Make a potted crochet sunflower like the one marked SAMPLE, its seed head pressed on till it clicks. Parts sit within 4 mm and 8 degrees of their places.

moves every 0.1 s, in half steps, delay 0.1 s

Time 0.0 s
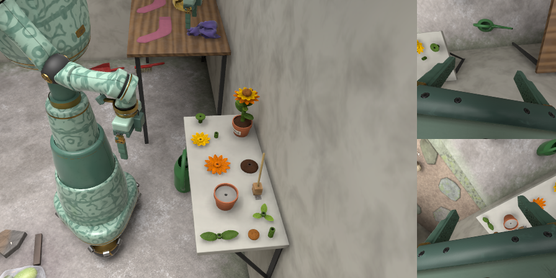C545 R449695434500600499518500598110e389656473 L484691625500600500519500598110e414631644

hold
B501499501
B503495503
B507489505
B510484507
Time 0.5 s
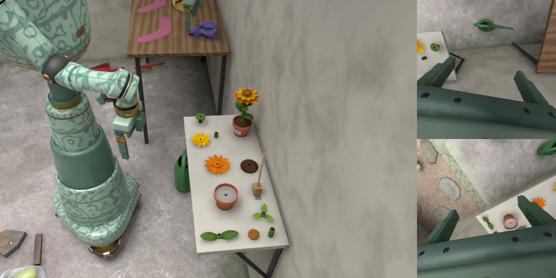C545 R451695433501600499517501598110e391656471 L484691624500600500518500598110e414631642

L502498493 B513480510
B516475513
B519471514
B522467516
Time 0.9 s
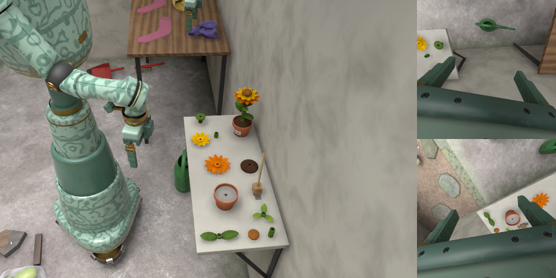C545 R459695424500600499514501599110e398656460 L486691617500600500515500599110e415631632

B523465518
B525461520
B528458521
B529457522
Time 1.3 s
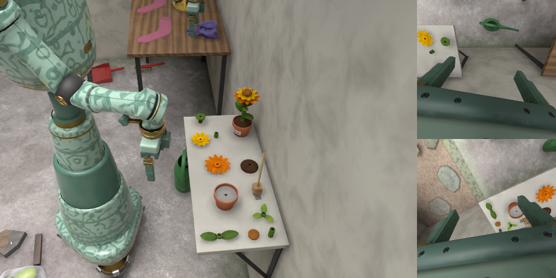C545 R474695412500600499508501600110e411656444 L488691605500600500509500600110e417631617

B529456522
B529456522
B530455523
B529456522
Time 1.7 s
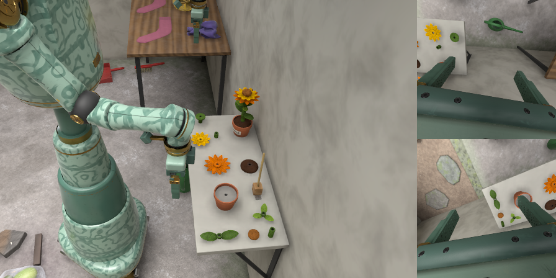C545 R492695399500600500501500600110e426656426 L493691593500600500502500600110e421631599

B529456522
B528458521
B526461519
B523465517
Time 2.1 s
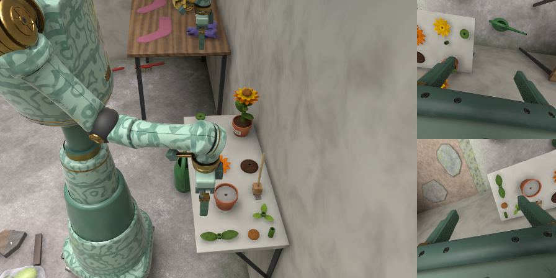C545 R510696387500600500494500600110e442656411 L498691580500600500495500600110e426631583

B521468517
B518472515
B516475512
R498498500 B513480509
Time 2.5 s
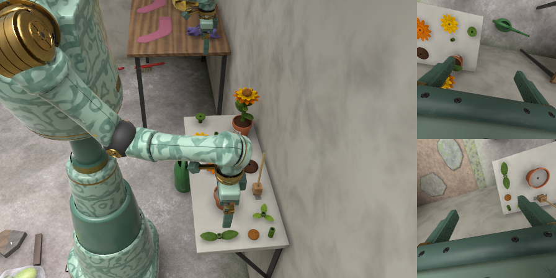C545 R521695381500600500490500600110e451656402 L501691574500600500491500600110e428631574

B510485507
B507490505
B503495503
hold
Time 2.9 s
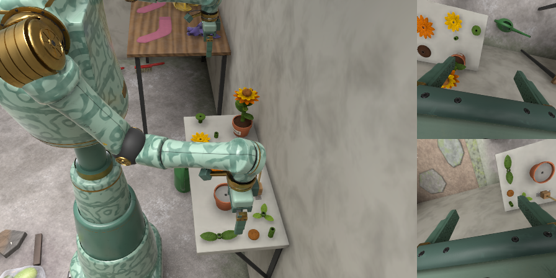C545 R527695377500600500488500599110e458656397 L504691570500600500489500599110e431631567

hold
hold
hold
hold
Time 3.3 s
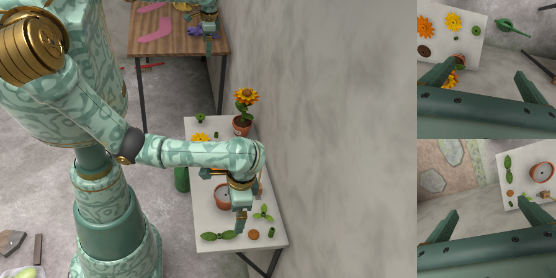C545 R527695377500600500488500599110e458656397 L503691570500600500489500599110e431631567

hold
R500496496496494500500
R502494492492488498500
R504492488488480498500
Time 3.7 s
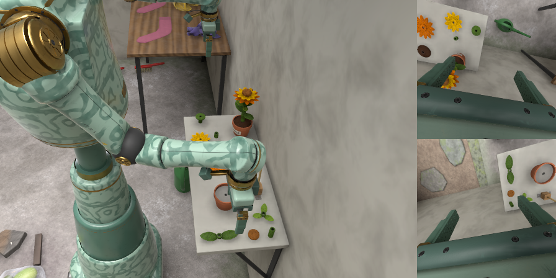C545 R527695376501600497484504599110e458657396 L503691570500600500489500599110e431631568

R506490484484472498500
R509486478478466497500
R511480474472458497500
R513474474468450499500e492504496
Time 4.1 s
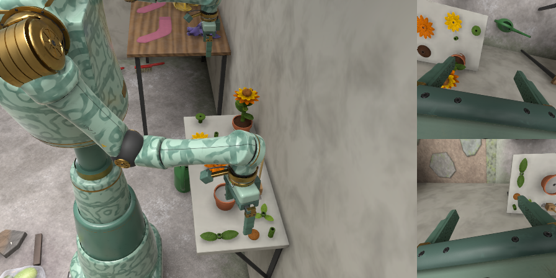C545 R529692372506598481459520589110e457657394 L503691570500600500489500599110e431631568

R515470476464444501500e492504498
R519464478458440505500e490506492
R523456479452434509500e490506488
R524448483446428511500e486506488
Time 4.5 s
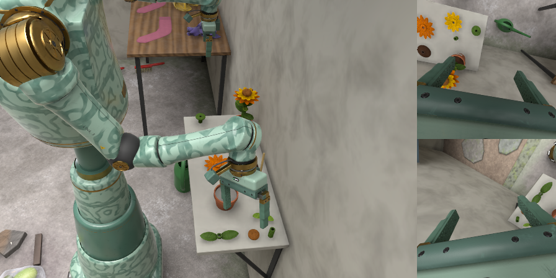C545 R533683367517588456424540550110e455658393 L503691570500600500489500599110e431631568

R524440493440424515500
R526432505433422520500
R526428517427422524500
R523424529419422528500
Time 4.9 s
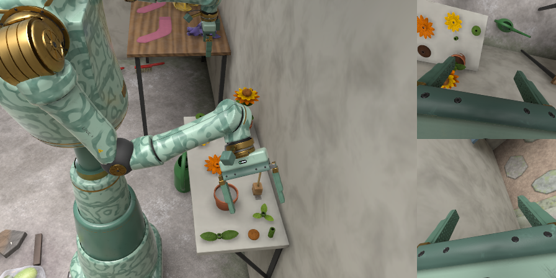C545 R539669368539563433408533477110e451660389 L503691570500600500489500599110e431631567

R521418539409426532500
R515404538391434535500e476510481
R511382524363448535500e473510479
R506372508349474528500e473508477
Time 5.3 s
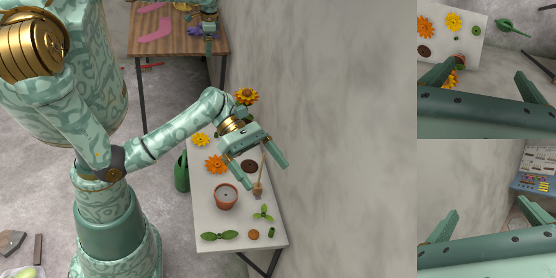C545 R543647375564515425432465435110e446662385 L503691570500600500489500599110e431631567

R502376510349496520500e476506479
R503394530349506520500e479506479
R509424560345512524500e479506479
R514462592343516528500e481504478
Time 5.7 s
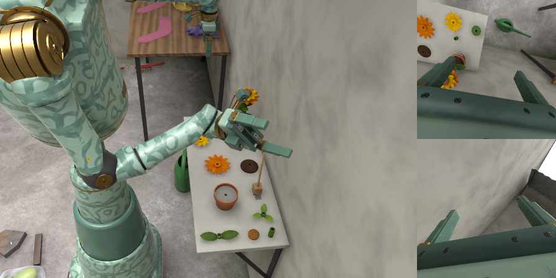C545 R544624383567447449445417514110e442663381 L503691570500600500489500599110e431631568

R521510613339520532500e481502476
R529564617333524534500e481502474
R533620603333526536500e481502474
R534664573331528536500e481500472
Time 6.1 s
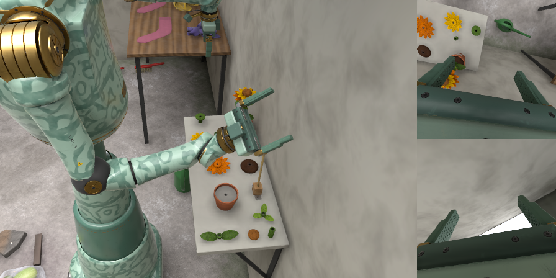C545 R550636408580442512473483595110e437664377 L503691570500600500489500599110e431632568

R529682531335528534500
R526654487349526526500
R527590463368518515500
R525516465386506505500
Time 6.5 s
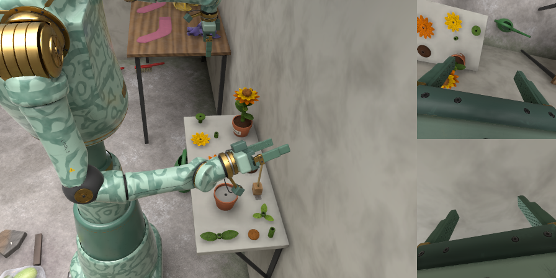C545 R556667408593491536485579559110e436662368 L503691570500600500489500599110e431631568

R514462482404492500500e541454399
R496452498414482498500e540444401
R474466509414472500500e536438407
R456482509416468504500e532434413
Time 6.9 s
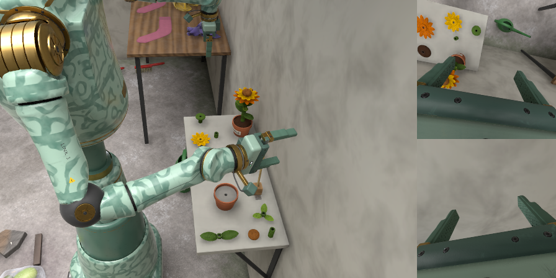C545 R555660407588519544484598491110e444651347 L503691570500600500489500599110e431631567

R442498503418464506500e526430421
R432510496422460506500e520428428
R422516488424456508500e516426434
R417522478428456510500e509430444
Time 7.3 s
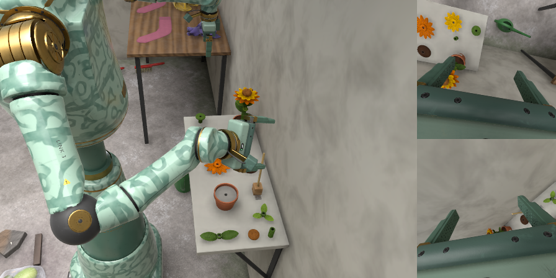C545 R540661406572551546492573432110e448636331 L503691570500600500489500599110e431631568

R415524470434456510500e505432452
R417522464440456511500e501436458
R423520460446460511500e499444466
R433518456452464511500e497452474
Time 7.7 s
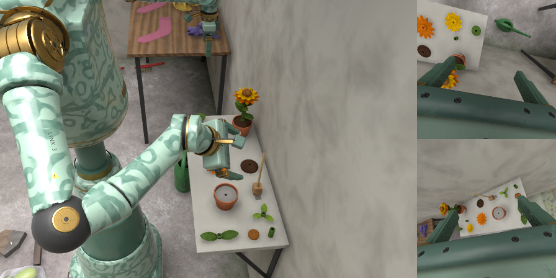C545 R524666399556574538512538408110e448625323 L503691570500600500489500599110e431631567

R443512457456468509500
R453510461464472507500
R461508465470476507500
R471504471476482505500
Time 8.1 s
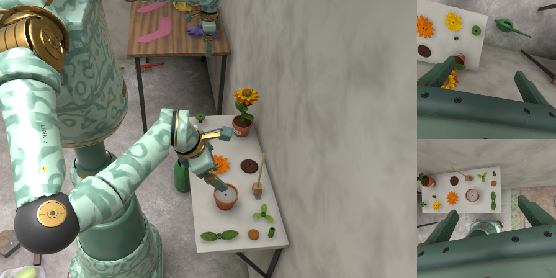C545 R511669389543588522535507407110e447614317 L503691570500600500489500599110e431631567

R481502480484488504500
R490500488492494502500
R496500496
hold
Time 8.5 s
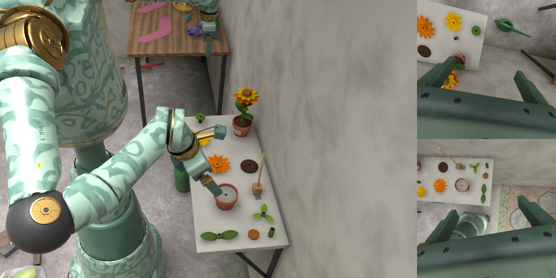C545 R508669386540590518541500409110e446612316 L503691570500600500489500599110e431631567

hold
hold
L511494478500518498500
L523490457498540494500
L536486439498562492500
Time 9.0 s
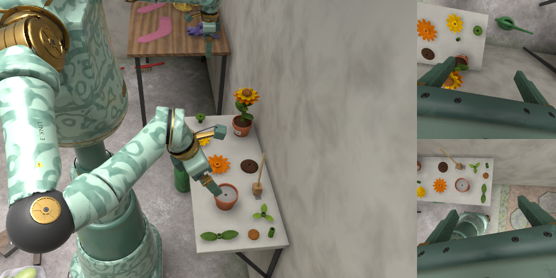C545 R508669386540590518540500409110e446612316 L506690565502600499504501600110e432632566

L542482427500578490500
L540480427502584488500
L540480431502584488500
L536484435504584488500
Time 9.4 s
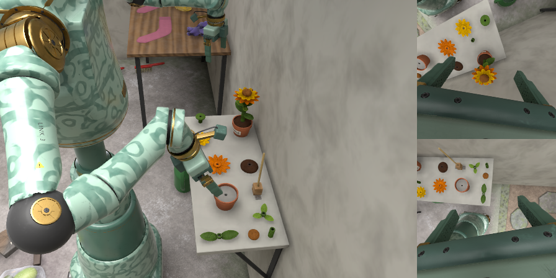C545 R508669386540590518540500409110e446612317 L515686550509600497562497578110e438634562

L536484439506584486500e521514477
L534484439506584484500
L534484439508584484482
L533486441512584484500
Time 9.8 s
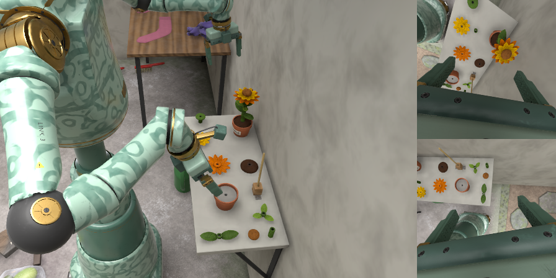C545 R508669386540590518540500409110e446612316 L521683538516599494594487533110e442636558

L533486441512584484500
L533486443514582482500
L531486445516582482500
L531486441516582482500
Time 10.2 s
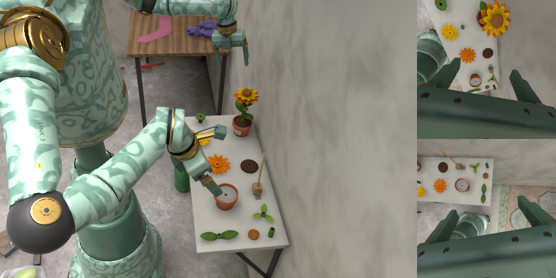C545 R508669386540590518540500409110e446612316 L530679523525597492588474460092e449636552

L531488441518580482500e525506471
L536488439520580481500
L536488437522582481500
L538488435525580479500
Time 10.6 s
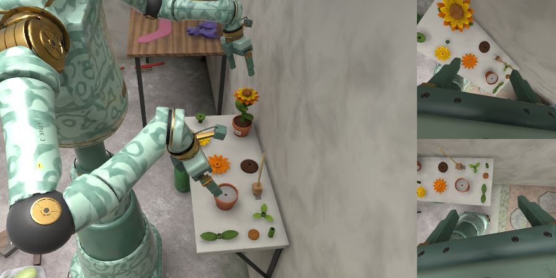C545 R508669386540590518540500409110e446612316 L538677509532594489543475413092e455636546

L538492431525578479500
L540498427527576479500
L540504429527572479500
L529512447520556482500
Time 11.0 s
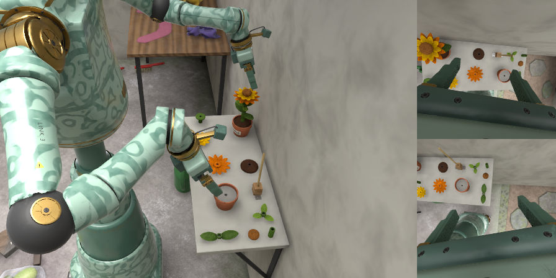C545 R508669386540590518540500409110e446612316 L547677494539591487484492402092e462635537

L517520466514536488500
L506514486506518494500
L500504498
hold
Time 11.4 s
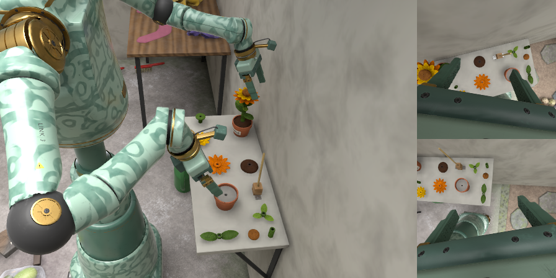C545 R508669386540590518540500409110e446612316 L549679489541590485467500406092e464635534

hold
hold
R500502500 L500504500
R500510500e502508500 L500510500e502510500
R498520500e502516500 L498518500e502518502
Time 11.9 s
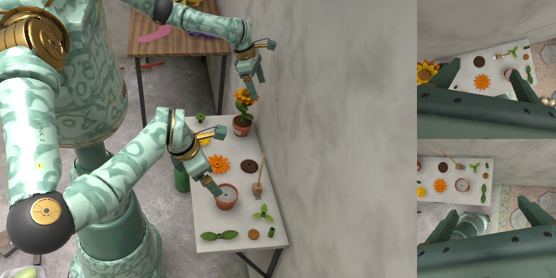C545 R508670386540590518540500409110e446613316 L549680489541590485467500406092e464636534

R498526500e502524500 L498526500e502524504
R500532500e502532500 L500532500e504528506
R500540500e502538500 L500540500e504534504
R500546500e502540500 L500548500e502538502
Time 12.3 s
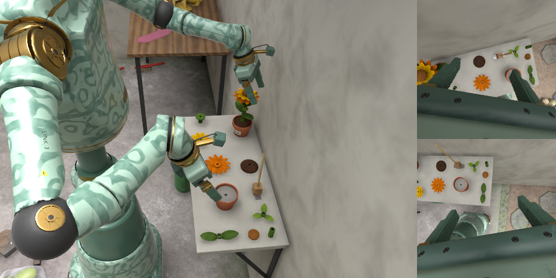C545 R508675386540590518540500409110e446618316 L549686489541590485467500405092e464640535

R500548500e502542500 L500550502e500538502
R498542500e502540500 L500542502e502536504
R498542500e502540500 L498542500e502538504
R500540500e502540500 L498540500e502540502
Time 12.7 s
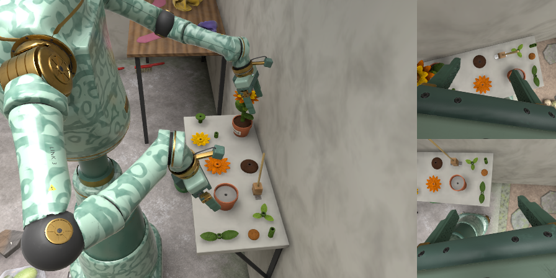C545 R508687386540590518540500408110e447629316 L549697489541590485467500406092e465651536

R500540500e502540500 L500540500e502540502
R498540500e502540500 L500540500e502540502
R498542500e502540500 L500542500e502540502
R498540500e502540500 L498540500e502538504
